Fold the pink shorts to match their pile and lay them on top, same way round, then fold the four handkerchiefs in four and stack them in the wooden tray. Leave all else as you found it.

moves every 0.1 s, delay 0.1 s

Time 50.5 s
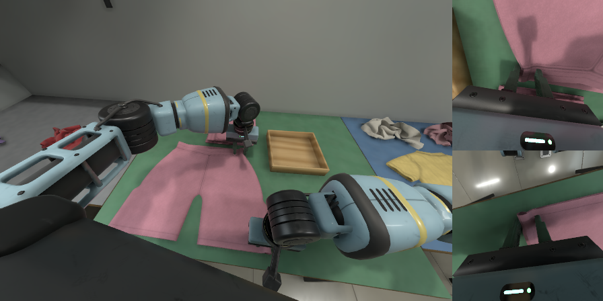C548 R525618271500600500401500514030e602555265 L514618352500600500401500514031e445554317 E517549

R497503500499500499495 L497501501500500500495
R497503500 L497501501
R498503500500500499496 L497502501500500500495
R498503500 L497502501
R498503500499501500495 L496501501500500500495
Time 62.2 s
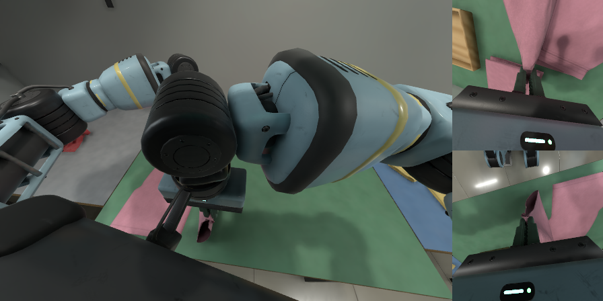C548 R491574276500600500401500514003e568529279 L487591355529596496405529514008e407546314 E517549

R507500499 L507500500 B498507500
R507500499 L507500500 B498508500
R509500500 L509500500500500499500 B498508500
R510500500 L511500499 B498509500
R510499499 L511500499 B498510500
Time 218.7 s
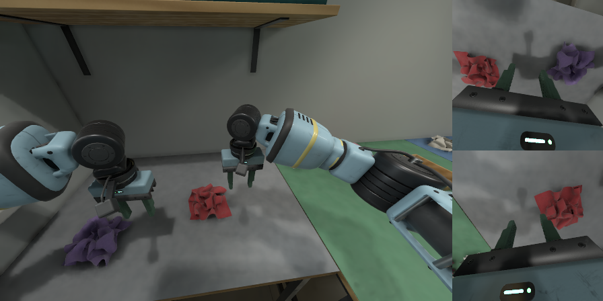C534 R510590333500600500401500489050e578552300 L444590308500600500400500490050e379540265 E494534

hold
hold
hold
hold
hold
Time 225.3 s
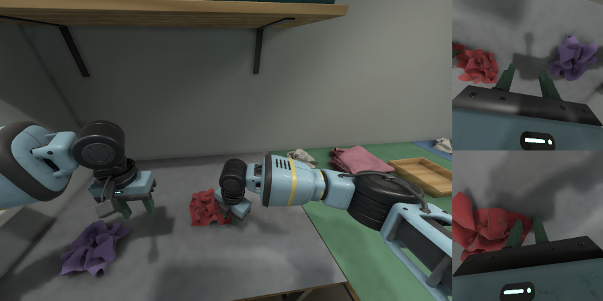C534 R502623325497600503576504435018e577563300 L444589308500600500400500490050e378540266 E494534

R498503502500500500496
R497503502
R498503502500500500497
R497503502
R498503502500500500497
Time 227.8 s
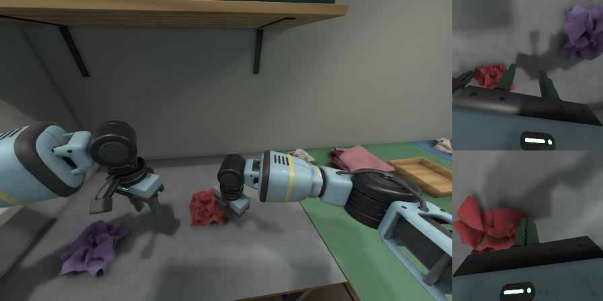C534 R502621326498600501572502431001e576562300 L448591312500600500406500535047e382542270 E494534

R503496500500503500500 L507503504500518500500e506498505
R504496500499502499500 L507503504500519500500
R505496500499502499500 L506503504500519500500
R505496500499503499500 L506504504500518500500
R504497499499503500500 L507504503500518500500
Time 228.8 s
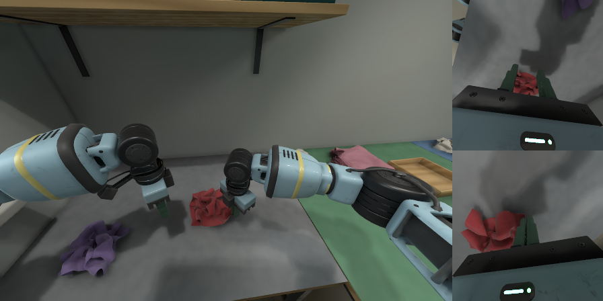C534 R506617326498600499563500422001e580561300 L455595316500600500451500587039e389544275 E494534

R506497500499506501500 L508505504501519500500e506499504
R506497500499505502500 L508505503500518500500
R507498499499505502500 L508505503500518500500
R507498499499506502500 L508506503501518500497
R507497500499506502500 L508506503501519500500
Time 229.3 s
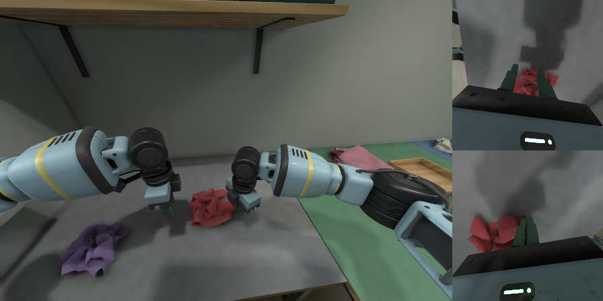C534 R510615326495600498555501416001e584561298 L459598318500600501484499599039e392545277 E494534

R508497500499506502500 L508506503501519500500
R508498499499505502500 L508506503500518500500
R509498499499505502500 L508506502500518500500
R509498500498506501500 L508507502501519500500
R510498500498506501500 L509507503501519500500
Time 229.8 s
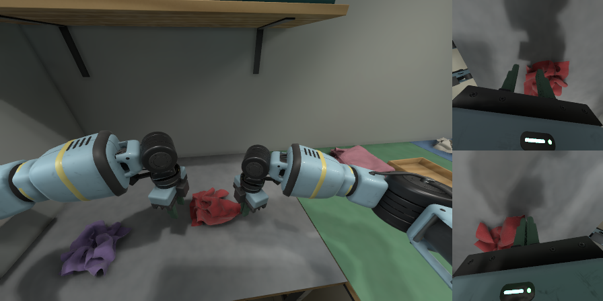C534 R514614325491600497546501411001e590561297 L464601319501600502520498598036e396547279 E494534

R510498500499505502500e512497496 L509507503500518500500e507500504
R510498500499505502500 L509507502500518500500
R509498500499505502500 L508506501501517500500
R508499499499505502500 L507506501501515500496
R507499499499504501500 L505505501500512500500
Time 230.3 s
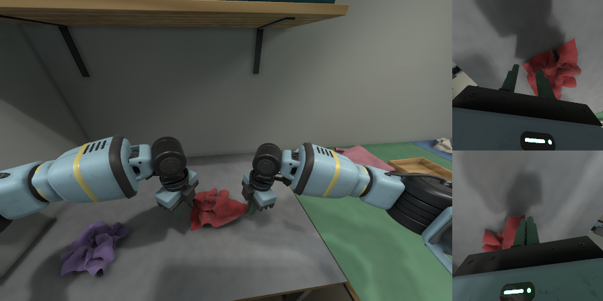C534 R519613325487599495537500407001e596561294 L468605320502600503552497585036e399548281 E494534

R505500500499503500500 L504504501500509500500
R503500500
hold
hold
hold
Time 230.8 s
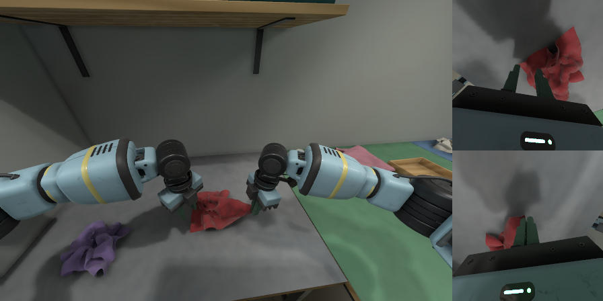C534 R522613325486599495532499405001e598561293 L470606321502600503563496578032e401549282 E494534

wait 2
L502504497
L503509494
L504514491
L504517491
L503520492500499500500
L502520494
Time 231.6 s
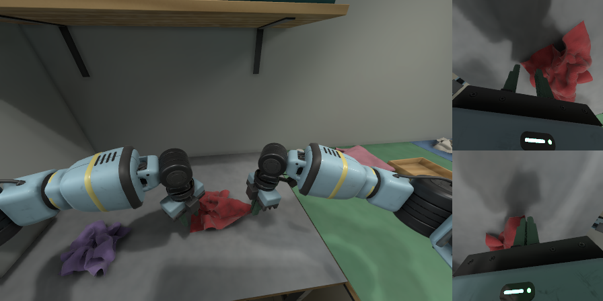C534 R521613325486599495532499405001e598561293 L472612317502600503563496578032e401552282 E494534

L501521496
L501520498e500507499
L500516500500499500500
L500511500
L500506500
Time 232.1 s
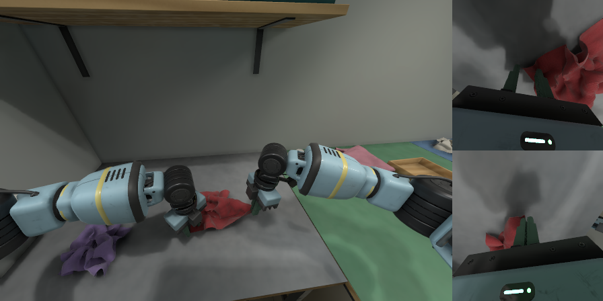C534 R521613325486599495532499405001e598561293 L472622316502600503562496579032e401557281 E494534

hold
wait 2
L500500500
L500501500
hold
hold
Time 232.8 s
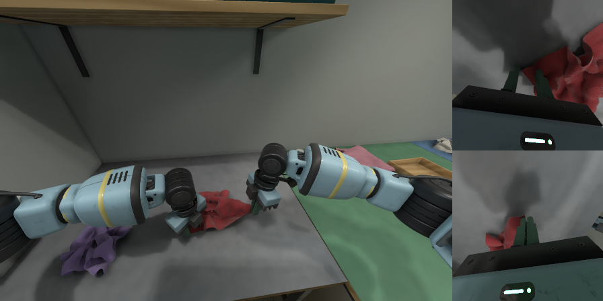C534 R521613325486599495532499405001e598561293 L472624316502600503561496579032e401558281 E494534

hold
L500501500
L500502500
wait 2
L501502501500500500496
L501502502500500500491
L502502502
L502502502500500499495
L502502502
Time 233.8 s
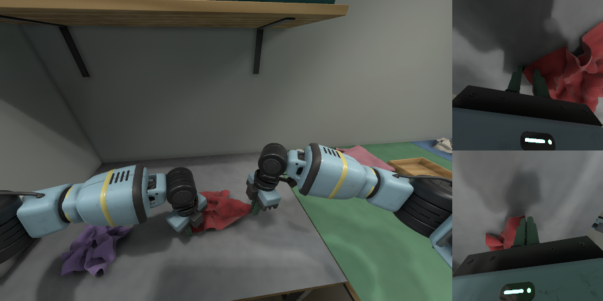C534 R521613325486599495532499405001e598561293 L473624316502600503561496579019e402558282 E494534

L501502502500500500496
L502502503
L502502502500500500496
L502502503
L501502502500500500497
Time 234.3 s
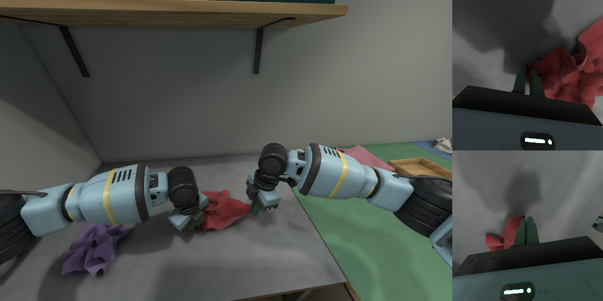C534 R521613325486599495532499405001e598561293 L474624317503600503562496579009e403558282 E494534

L502502503
L502502502500500500504
hold
hold
L501502500500500500495
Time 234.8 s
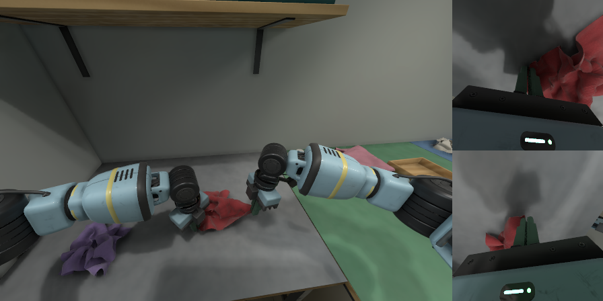C534 R521613325486599495532499405001e598561293 L474624318503600503561496579005e404558282 E494534

hold
L500502500
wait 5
R500499500500501501500 L500498500499497500500
R500498500500502502500 L500492500499494501500
R500497500500502503500 L501486500499491501500
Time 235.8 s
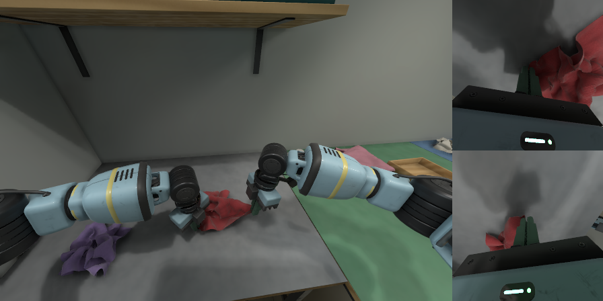C534 R521612325486599495532500405001e599561293 L474624318502600503560496580002e404558282 E494534

R500495500499503503500 L500482500498489501500
R500493501499504503500 L500479501498488500500
R500491501499504503500 L500478501498488498500
R500489500499503503500 L499478500498488495500e493491498
R500487499499503503500 L499478500498488493500e489491496
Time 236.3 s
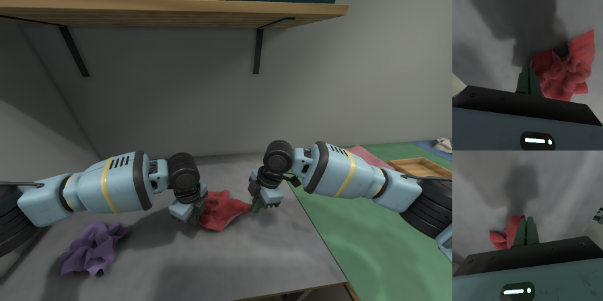C534 R521609325480598495526500404001e601561292 L475614318502600500543499590002e404554283 E494534

R500484499500504503500 L499478500498488493500
R501483500500504503500 L498478500499488493500
R501482500499504503500 L497478501499489493500
R500480499499504503500 L496478501499489493500
R500478499499504503500 L497477500498488493500
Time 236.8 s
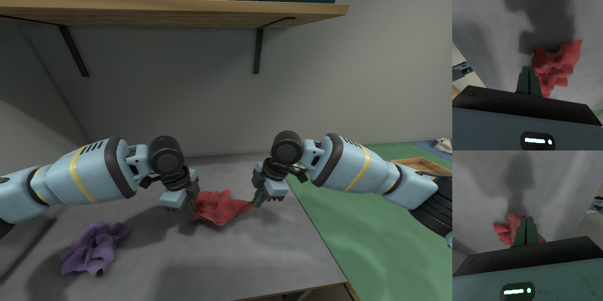C534 R522601325474596495520500402001e604558291 L473602319515599499522497597002e398551280 E494534

R501477499499503503500 L497476500498488492500
R501476499499503503500e506488498 L497475501499488492500
R500475499499504503500 L497475501499488493500
R499474499499504503500 L497474500499489494500
R499474499500503503500 L497472500499490494500e491489494
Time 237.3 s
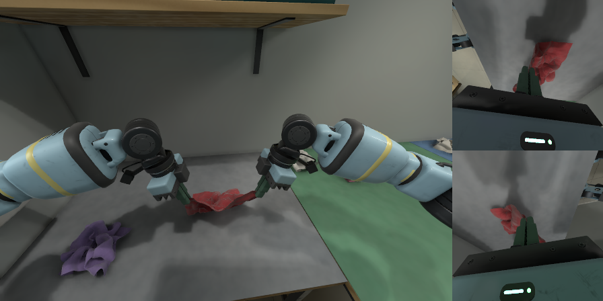C534 R522588324468595496513500401001e606553290 L472588319529596502499498600002e391548276 E494534

R500473499500502502500 L497470500499494496500e494486496
R500471499 L497469499e499485499
R500469498 L497468499e501485500
R500467498 L498466498e502482500
R500465497 L498466497
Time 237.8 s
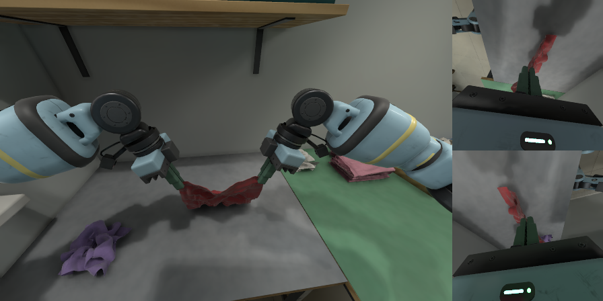C534 R522572324466594497510500401001e606547291 L470572319534594503490500600002e389541275 E494534

R500463497 L498464497
R500465498 L498466497
R500467498 L499469497
R500473498 L499474497
R500480499 L499481498
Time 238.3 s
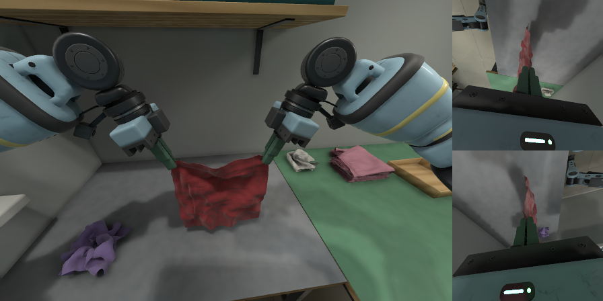C534 R522554322466594496510500401001e602538293 L469554317534594503490500600002e391532275 E494534

R500489500 L500490499
L500497500
hold
hold
hold
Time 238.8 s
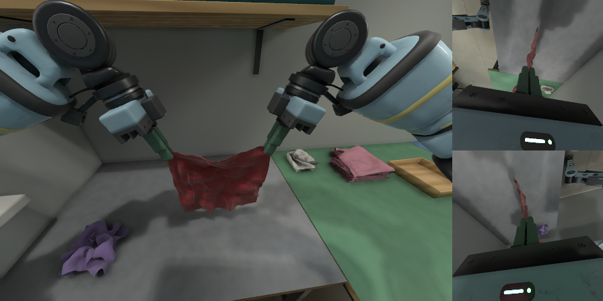C534 R522548322466594496510500401001e601535293 L469548316534594503490500600002e392530275 E494534

L500500500500499500500
hold
hold
hold
hold
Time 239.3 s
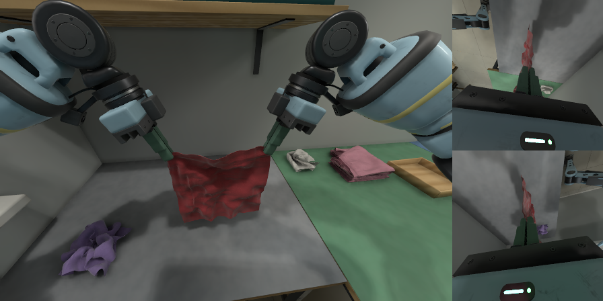C534 R522549322466594496510500401001e601535293 L469548316534594503490500599002e392530275 E494534

hold
hold
hold
hold
hold
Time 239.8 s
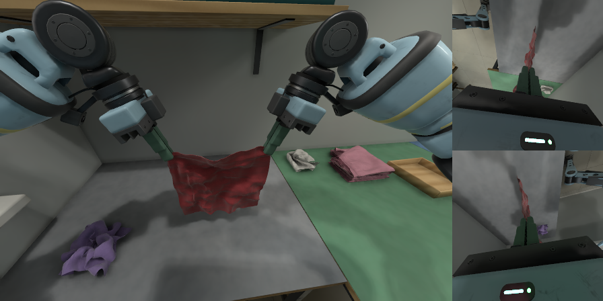C534 R522549322466594496510500401001e601535293 L469548316534594503490500599002e392530275 E494534

hold
hold
hold
hold
hold
